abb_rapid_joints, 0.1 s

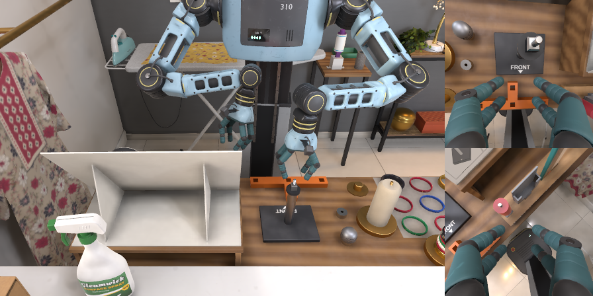R joints 42 33 -83 132 -150 113 37, 305 -103 145, 27 -21 -94, -63 -78 0, 42, tips 19 -29 131, 19 29 131, -19 29 131, -19 -29 131. L joints 50 36 -72 111 -130 88 -15, 432 86 148, 17 -6 -98, 10 -99 8, 46, tips 19 31 131, 19 -31 131, -19 -30 131, -19 30 131. Torso joints 832. Base. Camera 1148 -25 780, -78 -11 -61, -12 99 -2
T_ROB_R: MoveAbsJ [41.8,32.7,-83.4,131.6,-150.3,112.6,36.7], vmax, fine, tool0;
T_ROB_R: g_MoveTo 41.5;
T_ROB_R: Set_thumb [18.6,-29.0,131.1];
T_ROB_R: Set_index [18.6,28.8,131.3];
T_ROB_R: Set_middle [-18.6,28.8,131.3];
T_ROB_R: Set_ring [-18.6,-28.6,131.2];
T_ROB_L: MoveAbsJ [50.4,35.6,-71.7,111.0,-129.8,87.6,-15.0], vmax, fine, tool0;
T_ROB_L: g_MoveTo 45.6;
T_ROB_L: Set_thumb [18.5,30.7,131.0];
T_ROB_L: Set_index [18.6,-31.1,131.4];
T_ROB_L: Set_middle [-18.6,-30.3,131.5];
T_ROB_L: Set_ring [-18.6,30.4,131.3];
Set_torso [831.7];
Set_base [0.0,0.0,0.0];

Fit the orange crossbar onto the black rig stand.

T_ROB_R: MoveAbsJ [41.8,32.8,-83.3,131.4,-150.2,112.5,36.6], vmax, fine, tool0;
T_ROB_R: g_MoveTo 41.4;
T_ROB_R: Set_thumb [18.6,-29.2,131.2];
T_ROB_R: Set_index [18.6,28.6,131.4];
T_ROB_R: Set_middle [-18.6,28.6,131.4];
T_ROB_R: Set_ring [-18.6,-29.5,131.4];
T_ROB_L: MoveAbsJ [45.1,34.2,-76.3,106.8,-130.7,85.8,-14.6], vmax, fine, tool0;
T_ROB_L: g_MoveTo 46.5;
T_ROB_L: Set_thumb [18.5,31.4,131.6];
T_ROB_L: Set_index [18.6,-31.5,131.4];
T_ROB_L: Set_middle [-18.6,-30.7,131.5];
T_ROB_L: Set_ring [-18.6,30.8,131.3];
